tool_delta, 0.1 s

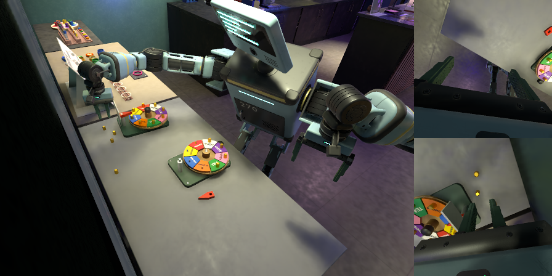R -434 619 848, 1 100 0, -95 0 -32, 27. L 330 475 442, 0 100 0, -80 0 60, 110. Base. Camera 740, 3 65 76, 100 -5 0

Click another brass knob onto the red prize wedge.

R458519528500500498500 L500500500 B500500500
